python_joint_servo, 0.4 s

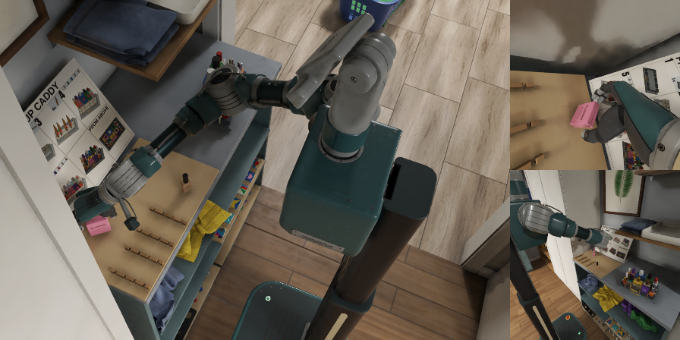R joints 60 13 -90 79 31 -52 36, 583 107 74, 14 -16 -98, 74 67 0, 67, tips 15 6 124, 24 88 125, 7 88 126, -10 40 66, -22 39 60. Torso joints 867. Base. Camera 42 571 1321, 15 -52 -84, -93 -36 6
arm.servo_j([1.056, 0.234, -1.566, 1.375, 0.534, -0.909, 0.629])
arm.gripper.move(0.067)
arm.move_thumb(0.015, 0.006, 0.124)
arm.move_index(0.024, 0.088, 0.125)
arm.move_middle(0.007, 0.088, 0.126)
arm.move_ring(-0.010, 0.040, 0.066)
arm.move_little(-0.022, 0.039, 0.060)
torso.move(0.867)
base.move(0.000, 0.000, 0.000)

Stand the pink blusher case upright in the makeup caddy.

arm.servo_j([1.055, 0.236, -1.566, 1.377, 0.533, -0.909, 0.630])
arm.gripper.move(0.058)
arm.move_thumb(0.014, 0.011, 0.124)
arm.move_index(0.024, 0.083, 0.125)
arm.move_middle(0.007, 0.083, 0.126)
arm.move_little(-0.021, 0.039, 0.060)
